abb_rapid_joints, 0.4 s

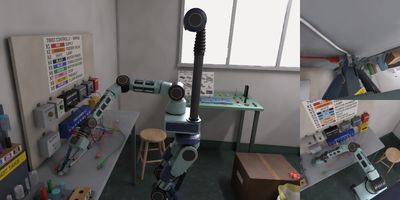R joints 4 82 54 79 -51 7 -23, 610 469 28, 26 73 -63, -94 34 1, 15. Torso joints 382. Base. Camera 44 1430 744, 11 -95 -30, -99 -12 2
MoveAbsJ [4.0,81.8,53.8,78.9,-51.2,6.8,-22.7], vmax, fine, tool0;
g_MoveTo 14.7;
Set_torso [381.8];
Set_base [0.0,0.0,0.0];

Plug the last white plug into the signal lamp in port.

MoveAbsJ [1.8,75.8,49.3,81.8,-48.5,3.8,-17.6], vmax, fine, tool0;
g_MoveTo 0.0;
